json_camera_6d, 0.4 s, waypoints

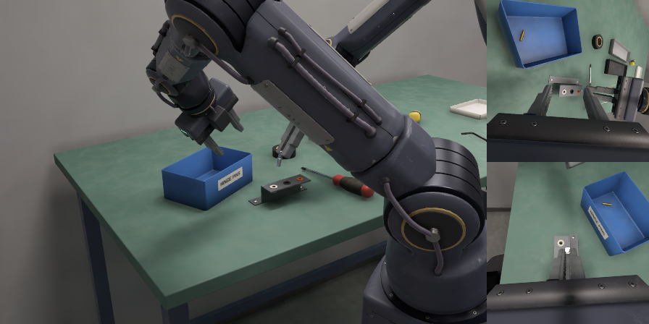R 87 -23 1095, -48 88 3, -57 -34 74, 7. L -31 -47 1018, 36 47 81, 62 -77 17, 52. Camera 510, -3 -92 -38
{"right": {"position": [0.087, -0.023, 1.095], "rotation": [-0.663, -0.340, -0.667, -0.573, -0.342, 0.745], "gripper": 0.007}, "left": {"position": [-0.031, -0.047, 1.018], "rotation": [-0.697, -0.439, 0.567, 0.619, -0.767, 0.167], "gripper": 0.052}}

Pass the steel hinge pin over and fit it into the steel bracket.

{"right": {"position": [0.107, 0.001, 1.096], "rotation": [-0.795, -0.239, -0.557, -0.476, -0.324, 0.818], "gripper": 0.000}, "left": {"position": [-0.062, -0.039, 0.972], "rotation": [-0.711, -0.474, 0.520, 0.693, -0.598, 0.403], "gripper": 0.052}}
